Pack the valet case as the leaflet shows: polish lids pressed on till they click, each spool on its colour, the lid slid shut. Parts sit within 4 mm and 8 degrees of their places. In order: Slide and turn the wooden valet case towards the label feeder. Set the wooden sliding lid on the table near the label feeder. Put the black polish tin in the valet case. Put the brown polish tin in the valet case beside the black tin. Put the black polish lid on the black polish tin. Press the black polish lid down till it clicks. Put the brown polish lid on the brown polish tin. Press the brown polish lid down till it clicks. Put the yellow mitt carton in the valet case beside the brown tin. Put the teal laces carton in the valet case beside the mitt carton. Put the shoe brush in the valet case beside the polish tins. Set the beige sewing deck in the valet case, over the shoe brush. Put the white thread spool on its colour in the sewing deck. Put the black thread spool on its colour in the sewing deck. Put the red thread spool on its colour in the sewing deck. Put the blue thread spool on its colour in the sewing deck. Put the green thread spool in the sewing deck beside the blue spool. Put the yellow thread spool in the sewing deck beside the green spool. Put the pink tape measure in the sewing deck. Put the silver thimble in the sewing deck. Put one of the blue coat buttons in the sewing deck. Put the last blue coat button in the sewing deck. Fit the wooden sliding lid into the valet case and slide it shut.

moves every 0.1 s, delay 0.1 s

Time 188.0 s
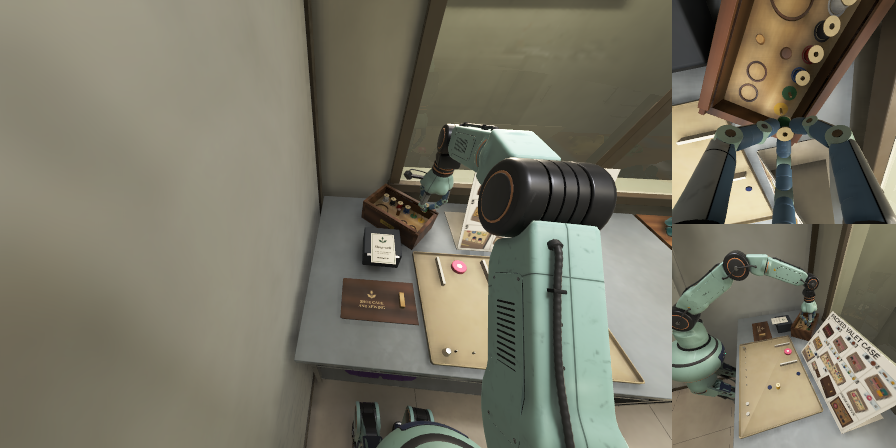C549 R575632390503600508572492569014t500486646i514508646m487507646e563547301

R492511509
R498507503
hold
R500500500
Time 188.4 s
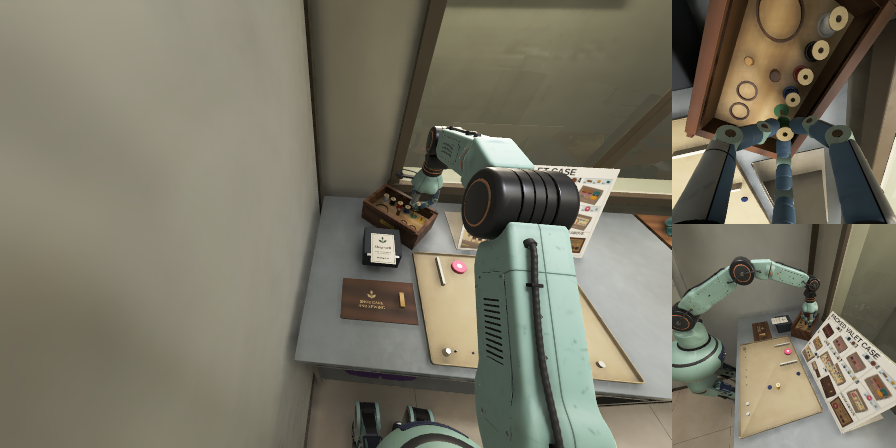C549 R571636394502600509572492569014t500486646i514508646m487507646e561553305

hold
hold
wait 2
R500506500497500501500
R500511500495500501500
